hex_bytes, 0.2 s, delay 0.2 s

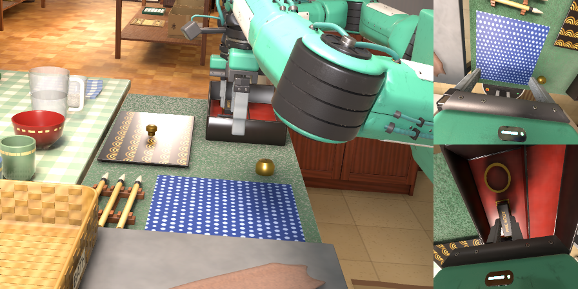R 68 470 1582, 1 100 0, 100 -1 -1, 21. L 61 326 1022, 0 100 1, 1 -1 100, 110. Base. Camera 1229, 3 35 94, 100 -8 0

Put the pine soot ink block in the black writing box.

7F980280B800800800FFF800800800800800800000800800800
